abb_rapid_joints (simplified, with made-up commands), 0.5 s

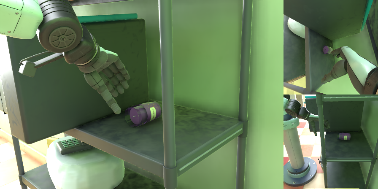R joints 58 71 78 114 -39 29 -87, 487 123 130, 44 19 -88, -24 97 9, 95, tips 15 -8 124, 21 102 125, 4 102 125, -13 103 122, -28 101 104. Camera 659 -498 316, -17 95 -27, 99 16 -5
MoveAbsJ [58.2,70.5,77.8,113.6,-38.6,29.2,-87.3], v10, fine, tool0;
g_MoveTo 95.0;
Set_thumb [14.9,-8.1,124.3];
Set_index [21.1,102.2,125.4];
Set_middle [4.0,101.7,125.3];
Set_ring [-12.5,102.6,121.7];
Set_little [-28.2,101.3,104.0];

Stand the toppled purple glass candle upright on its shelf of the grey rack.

MoveAbsJ [51.8,85.7,82.0,109.0,-42.7,37.1,-108.1], v150, fine, tool0;
g_MoveTo 95.1;
Set_thumb [15.0,-8.5,124.4];
Set_index [21.1,102.4,125.5];
Set_middle [3.9,101.7,125.3];
Set_ring [-12.6,102.7,121.6];
Set_little [-28.2,101.3,104.2];
